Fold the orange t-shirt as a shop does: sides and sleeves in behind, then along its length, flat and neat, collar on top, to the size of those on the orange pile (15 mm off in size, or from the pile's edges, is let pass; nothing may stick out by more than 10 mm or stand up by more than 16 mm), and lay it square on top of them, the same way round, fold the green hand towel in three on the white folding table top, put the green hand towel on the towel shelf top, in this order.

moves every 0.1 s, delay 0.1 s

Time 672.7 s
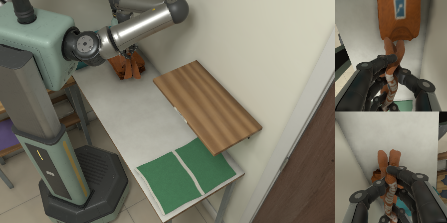C552 R458780556497600505406500465005t500491645i523501645m500513648r477505647e512684507 L449780580502600494593500536005t500511645i523501646m500489647r477497646e376684589

hold
hold
hold
hold
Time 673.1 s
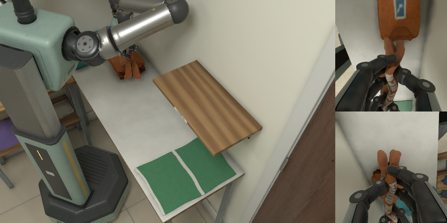C552 R458780556497600505406500465005t500491645i523501645m500513648r477505647e512684507 L449779580502600494593500536005t500511645i523501646m500489647r477497646e376684589

hold
hold
hold
hold
